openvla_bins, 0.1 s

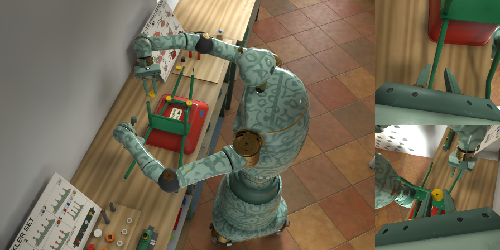R -159 -143 1644, 15 96 23, -97 19 -14, 26. L -228 96 1717, 15 31 94, 90 35 -26, 34. Base. Camera 2391, 0 -59 -80

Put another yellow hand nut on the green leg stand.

128 128 128 128 128 128 0 128 128 128 128 128 128 80 128 131 128
